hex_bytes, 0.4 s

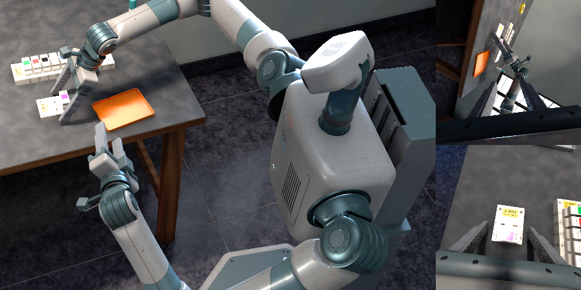R -300 1501 1340, -47 87 -17, -34 0 94, 100. L -132 1313 1080, -18 21 96, -60 -80 6, 56. Camera 1525, 8 77 63, 99 -10 0

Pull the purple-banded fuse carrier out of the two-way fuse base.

8047FA80C8008008007EA800800800800800800905
